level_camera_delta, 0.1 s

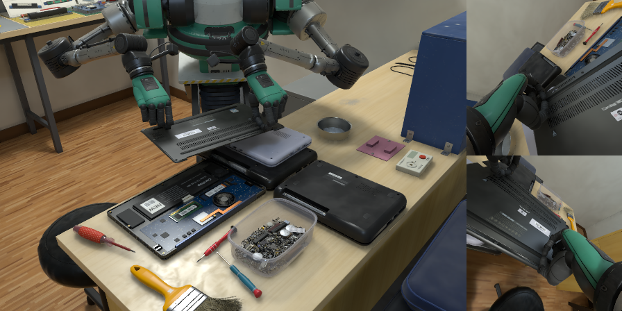R -189 482 943, 1 100 -2, 53 -2 -85, 0, tips 18 36 107, 20 52 108, 6 46 62, -10 43 56, -22 42 51. L 65 479 927, 1 100 -3, -53 3 85, 0, tips 18 -37 106, 20 -54 108, 6 -45 62, -10 -43 56, -22 -42 51. Base. Camera 584, -1 51 86, 100 2 0

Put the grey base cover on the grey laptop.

R502501500500500500500t503512493i502491494m500500500r500499500l500500500 L498501500501501500501t501490494i501510493m500500500r500500500l500500500 B500500500
